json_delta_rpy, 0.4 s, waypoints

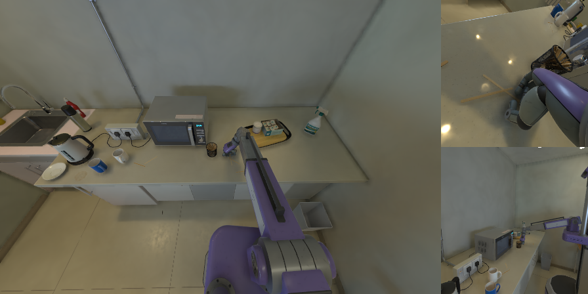R 655 153 -5, 4 -18 -98, -20 96 -18, 1, tips 18 32 104, 19 60 101, 7 37 86, -9 32 78, -18 32 70. Base. Camera 31 177 879, 62 5 -78, 8 -100 0

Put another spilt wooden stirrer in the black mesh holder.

{"arm": {"position": {"x": -0.5, "y": -2.4, "z": -5.7}, "rotation": {"roll": -0.4, "pitch": -0.5, "yaw": 0.6}, "grip": 0.00, "thumb": {"thumb_x": -0.1, "thumb_y": 6.8, "thumb_z": 0.5}, "index": {"index_x": 0.4, "index_y": -4.4, "index_z": 2.6}, "middle": {"middle_x": 0.0, "middle_y": 0.1, "middle_z": 0.2}, "ring": {"ring_x": 0.0, "ring_y": -0.3, "ring_z": -0.9}, "little": {"little_x": 0.4, "little_y": -0.2, "little_z": -0.2}}, "base": {"forward": -0.1, "left": -0.1, "turn_left": 0.0}}
